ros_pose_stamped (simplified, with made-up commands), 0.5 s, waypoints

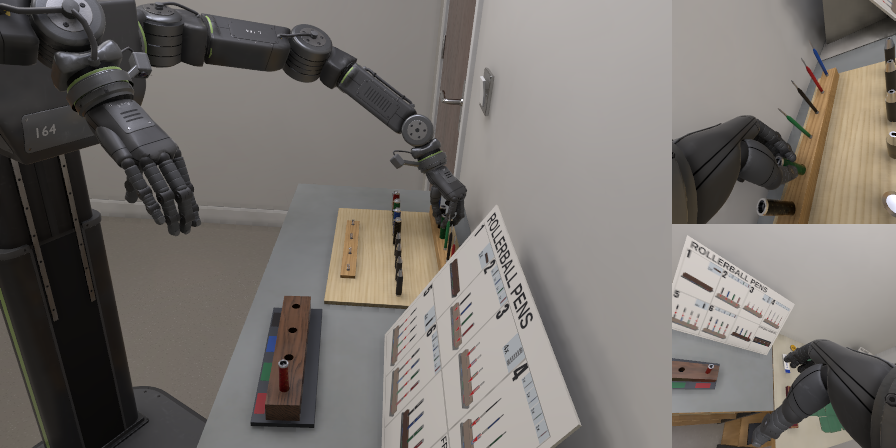R 510 -147 349, 0 0 -100, 100 0 0, 81, tips 13 -10 103, 18 89 104, 3 90 105, -11 90 102, -24 88 86. L 561 522 74, 0 0 -100, -99 14 0, 5, tips 12 -29 104, 20 -44 105, 5 -50 105, -8 -35 48, -18 -34 44. Base. Camera 977 -480 616, -51 73 -46, 81 58 2
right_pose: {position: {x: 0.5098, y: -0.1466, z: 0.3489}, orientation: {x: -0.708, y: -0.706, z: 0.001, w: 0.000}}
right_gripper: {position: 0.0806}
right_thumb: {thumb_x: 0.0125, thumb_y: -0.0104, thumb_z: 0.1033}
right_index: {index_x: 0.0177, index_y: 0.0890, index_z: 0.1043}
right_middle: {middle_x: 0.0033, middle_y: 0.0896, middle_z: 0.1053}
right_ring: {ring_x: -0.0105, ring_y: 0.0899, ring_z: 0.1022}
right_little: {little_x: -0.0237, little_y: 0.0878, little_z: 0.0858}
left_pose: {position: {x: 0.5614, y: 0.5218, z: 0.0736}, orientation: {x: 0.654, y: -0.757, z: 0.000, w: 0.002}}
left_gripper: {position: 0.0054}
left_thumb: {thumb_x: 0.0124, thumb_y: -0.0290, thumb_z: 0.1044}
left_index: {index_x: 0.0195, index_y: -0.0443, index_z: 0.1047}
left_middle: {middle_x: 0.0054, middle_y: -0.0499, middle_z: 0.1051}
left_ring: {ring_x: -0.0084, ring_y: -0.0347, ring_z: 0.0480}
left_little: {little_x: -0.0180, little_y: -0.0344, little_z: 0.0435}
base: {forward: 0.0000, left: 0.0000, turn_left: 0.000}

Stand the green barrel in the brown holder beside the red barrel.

right_pose: {position: {x: 0.5097, y: -0.1467, z: 0.3489}, orientation: {x: -0.708, y: -0.706, z: 0.000, w: 0.001}}
left_pose: {position: {x: 0.5610, y: 0.5218, z: 0.0833}, orientation: {x: 0.654, y: -0.757, z: 0.000, w: 0.002}}
left_gripper: {position: 0.0000}
left_thumb: {thumb_x: 0.0130, thumb_y: -0.0391, thumb_z: 0.1013}
left_index: {index_x: 0.0189, index_y: -0.0418, index_z: 0.1038}
left_middle: {middle_x: 0.0045, middle_y: -0.0430, middle_z: 0.1021}
left_ring: {ring_x: -0.0083, ring_y: -0.0362, ring_z: 0.0465}
left_little: {little_x: -0.0180, little_y: -0.0353, little_z: 0.0428}
base: {forward: 0.0001, left: 0.0000, turn_left: 0.000}
